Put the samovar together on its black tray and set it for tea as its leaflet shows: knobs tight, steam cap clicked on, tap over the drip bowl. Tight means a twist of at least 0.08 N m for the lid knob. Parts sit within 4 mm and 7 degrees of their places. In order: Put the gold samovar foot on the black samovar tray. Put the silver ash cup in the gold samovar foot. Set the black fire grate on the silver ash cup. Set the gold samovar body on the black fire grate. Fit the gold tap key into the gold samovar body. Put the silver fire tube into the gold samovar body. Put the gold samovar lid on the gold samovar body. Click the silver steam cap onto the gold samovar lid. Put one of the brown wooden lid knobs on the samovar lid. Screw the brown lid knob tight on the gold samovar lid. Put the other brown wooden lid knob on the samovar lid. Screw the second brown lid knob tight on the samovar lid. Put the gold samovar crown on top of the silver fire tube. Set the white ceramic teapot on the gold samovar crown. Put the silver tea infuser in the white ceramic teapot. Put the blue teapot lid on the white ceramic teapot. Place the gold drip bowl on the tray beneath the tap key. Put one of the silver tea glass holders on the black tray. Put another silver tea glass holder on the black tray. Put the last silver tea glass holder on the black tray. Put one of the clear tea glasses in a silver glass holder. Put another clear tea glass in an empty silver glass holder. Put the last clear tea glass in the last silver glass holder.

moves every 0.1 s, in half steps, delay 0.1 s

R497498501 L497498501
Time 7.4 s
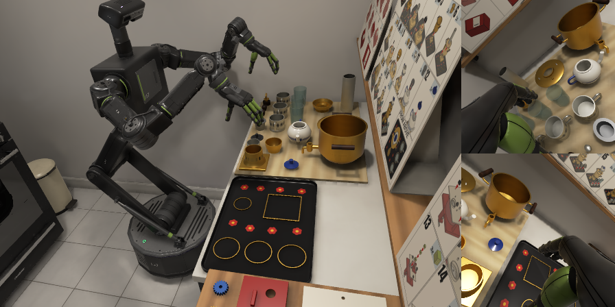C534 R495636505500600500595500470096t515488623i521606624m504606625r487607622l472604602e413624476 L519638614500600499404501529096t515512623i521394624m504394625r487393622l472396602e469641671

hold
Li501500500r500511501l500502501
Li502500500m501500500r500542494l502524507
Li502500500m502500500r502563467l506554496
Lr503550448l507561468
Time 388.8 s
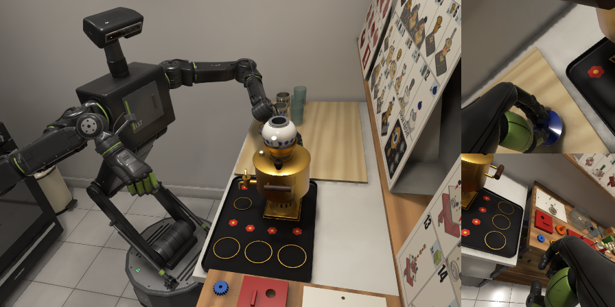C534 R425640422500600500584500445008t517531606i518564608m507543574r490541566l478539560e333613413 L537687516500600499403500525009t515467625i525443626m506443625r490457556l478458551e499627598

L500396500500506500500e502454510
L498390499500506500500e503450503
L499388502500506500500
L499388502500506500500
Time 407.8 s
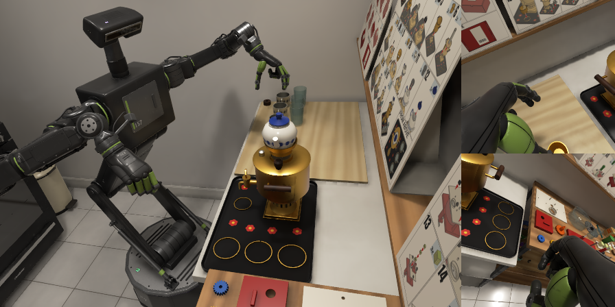C534 R425640422500600500584500445008t517531606i518564608m507543574r490541566l478539560e333613413 L522632548492594466403500525087t515504625i524402625m506402625r490460566l479461560e475614639

L500604504490500502500
L499604502489500504500
L499604502489500504500
L498604504490498502500
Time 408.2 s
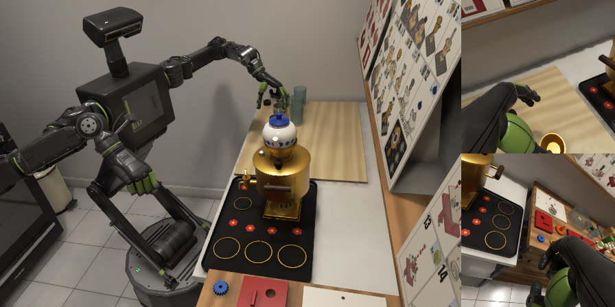C534 R425640422500600500584500445008t517531606i518564608m507543574r490541566l478539560e333613413 L523655549489591459403500525087t515504625i524402625m506402625r490460566l479461560e469616643

L498604504490498502500
L499598502490500502500
L500582500491500500500
L498556499
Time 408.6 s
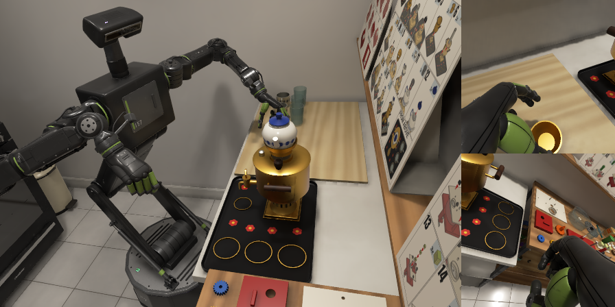C534 R425640422500600500584500445008t517531606i518564608m507543574r490541566l478539560e333613413 L522677549488587453403500525087t515504625i524402625m506402625r490460566l479461560e469618643

L497528501
hold
hold
L500498500499500502500
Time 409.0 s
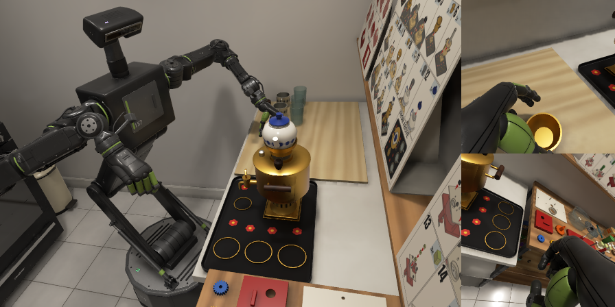C534 R425640422500600500584500445008t517531606i518564608m507543574r490541566l478539560e333613413 L522682549488587452403501525087t515504625i524402625m506402625r490460566l479461560e470618643

hold
L501506498
L501526498
L503544499497500501500
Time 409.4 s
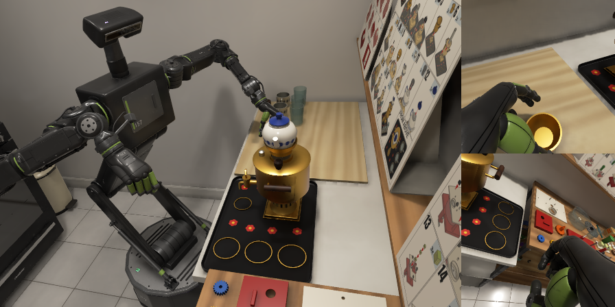C534 R425640422500600500584500445008t517531606i518564608m507543574r490541566l478539560e333613413 L523683549487586451403500525087t515504625i524402625m506402625r490460566l479461560e471619642

L503546499
L500536500
L498518499
hold
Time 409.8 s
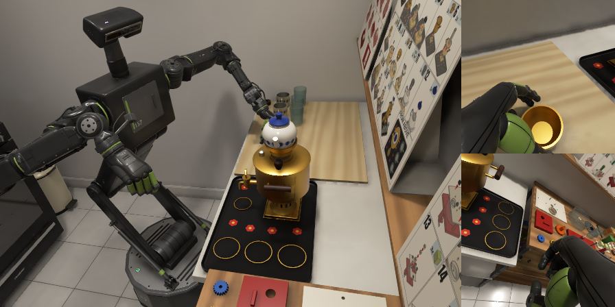C534 R425640422500600500584500445008t517531606i518564608m507543574r490541566l478539560e333613413 L523692548487586450403499525087t515504625i524402625m506402625r490460566l479461560e473621640

hold
Lt500496500i500505500m500505500
hold
Li500505500m500505500
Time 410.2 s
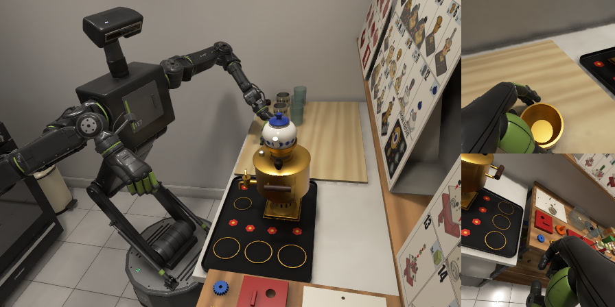C534 R425640422500600500584500445008t517531606i518564608m507543574r490541566l478539560e333613413 L523693548487586450403500525082t515501625i524405625m506405625r490460566l479461560e473621640

Lt500497500i500505500m500505500
Lt500497500i500505500m500505500
Lt500497500i500505500m500505500
Lt500497500i500505500m500505500
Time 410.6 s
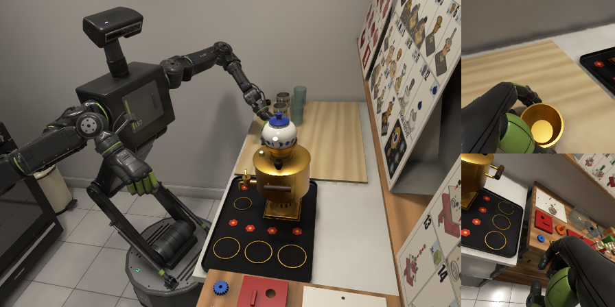C534 R425640422500600500584500445008t517531606i518564608m507543574r490541566l478539560e333613413 L523692548487586450403500525070t515497625i524412625m506412625r490460566l479461560e473621640

Lt500497500i500505500m500505500
Lt500497500i500505500m500505500
Lt500499500i500501500m500501500
Lt501493500i499502500m500502499r500500499l500499499
Lt501487500i499505500m500504499r500500497l500500497
Lt501485500i499507500m500506499
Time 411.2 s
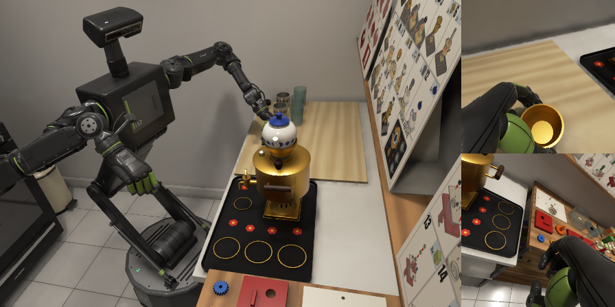C534 R425640422500600500584500445008t517531606i518564608m507543574r490541566l478539560e333613413 L523693548487586450403500525065t515495625i524416625m506415625r490460565l479461559e473621640

Lt500485500i500509500m500508499r500500497l501500497
Lr500500497
Lm500508499r500500497l501499498
Lr500500497l500500498
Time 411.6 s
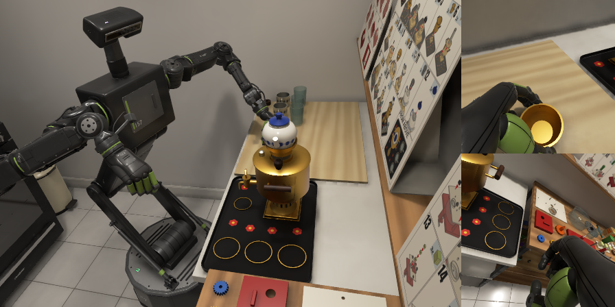C534 R425640422500600500584500445008t517531606i518564608m507543574r490541566l478539560e333613413 L523693548487586450403500525063t514495625i524417626m506416625r490460561l479460555e473621640

hold
Lt501485499r500499497l500500498
L499498497
hold
Lr499499499l500499499
hold
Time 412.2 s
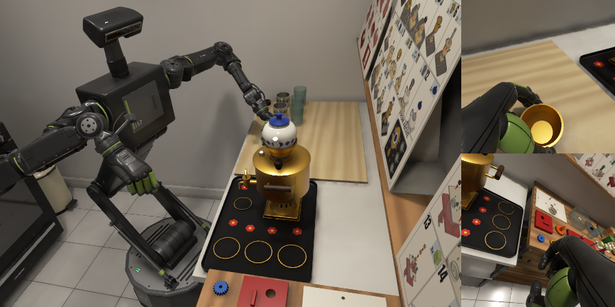C534 R425640422500600500584500445008t517531606i518564608m507543574r490541566l478539560e333613413 L523693548487586450403500525063t514494624i524417626m506416625r490459557l479460552e473621640

hold
L498476499500498500500r500499499l500499499
L494454493
L480446467500494500500
L460452438502492501500
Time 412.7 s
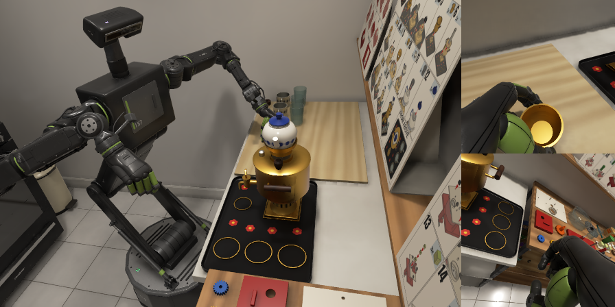C534 R425640422500600500584500445008t517531606i518564608m507543574r490541566l478539560e333613413 L522687547488586450403500523063t514494624i524417626m506416625r490458556l478459551e472620641

L450472416502490501500e547514459
L446492406501488498500e563520438
L445504403501488498500
L442510404500490500500
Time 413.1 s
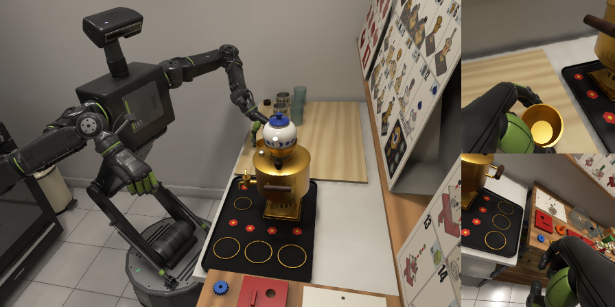C534 R425640422500600500584500445008t517531606i518564608m507543574r490541566l478539560e333613413 L510683526492586450401500514063t514494624i524417626m506416625r490458556l478459551e484624628

L442510404500490500500
L441510406500488500500t502485500i499507499r500499499
L441510406500488500500e545546373
L441510406500490500500e532542363
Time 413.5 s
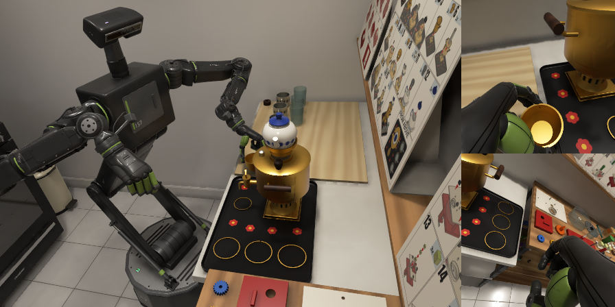C534 R425640422500600500584500445008t517531606i518564608m507543574r490541566l478539560e334613413 L498685505496586449400499506063t515495624i524417625m506416625r490457556l478459551e496635604

L444510405501490498500e520542362
L446514406501490498500e504544364
L461522406500492500500e493536379
L477526409e484528394
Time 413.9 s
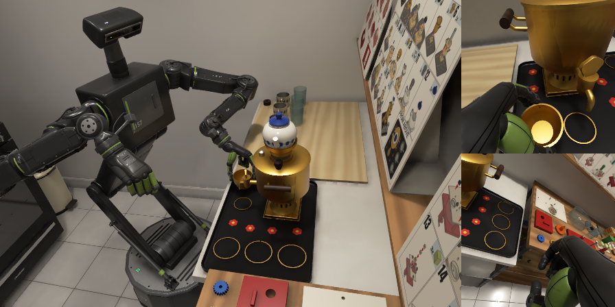C534 R425640421500600500584500445008t517531606i518564608m507543574r490541566l478539560e334613413 L487689484500586450400500499063t515495624i524417625m506416625r490457556l478459551e497643575

L491520422e484518418
L497508437e487506440
L500500465e491502465
hold
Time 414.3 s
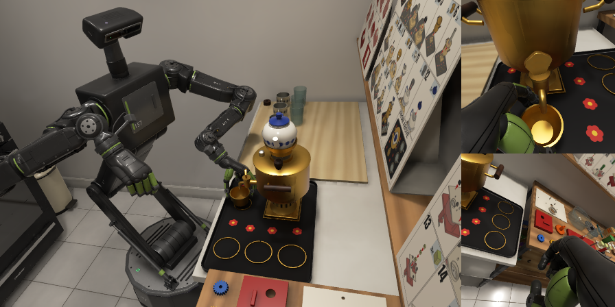C534 R425640421500600500584500445008t517531606i518564608m507543574r490541566l478539560e334613413 L486692470500587450400499499063t515495624i524417625m506416625r490457556l478459551e495646562

hold
hold
L499498502
hold
L502500501
